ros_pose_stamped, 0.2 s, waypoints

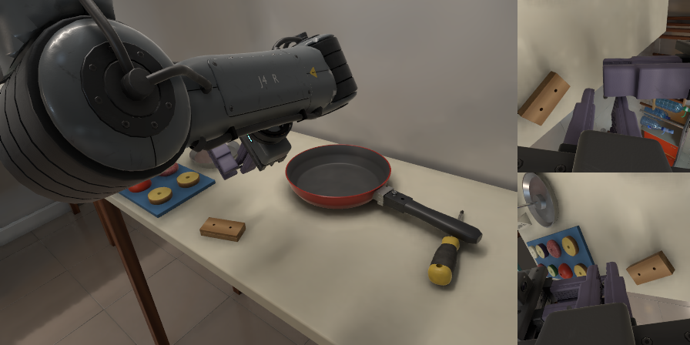R 280 -128 136, 0 64 -77, 0 -77 -64, 8. L 249 -114 131, 0 -77 -64, -21 -63 75, 22. Base. Camera -15 -672 475, 43 74 -51, 82 -56 -12
right_pose: {position: {x: 0.2799, y: -0.1277, z: 0.1357}, orientation: {x: -0.940, y: -0.002, z: 0.000, w: 0.341}}
right_gripper: {position: 0.0080}
left_pose: {position: {x: 0.2487, y: -0.1137, z: 0.1308}, orientation: {x: 0.901, y: -0.095, z: 0.045, w: 0.422}}
left_gripper: {position: 0.0219}
base: {forward: 0.0000, left: 0.0000, turn_left: 0.000}

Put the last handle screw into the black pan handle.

right_pose: {position: {x: 0.2801, y: -0.1277, z: 0.1357}, orientation: {x: -0.940, y: -0.002, z: 0.000, w: 0.341}}
right_gripper: {position: 0.0053}
left_pose: {position: {x: 0.2487, y: -0.1138, z: 0.1307}, orientation: {x: 0.901, y: -0.095, z: 0.045, w: 0.421}}
left_gripper: {position: 0.0169}
base: {forward: -0.0002, left: 0.0001, turn_left: 0.000}
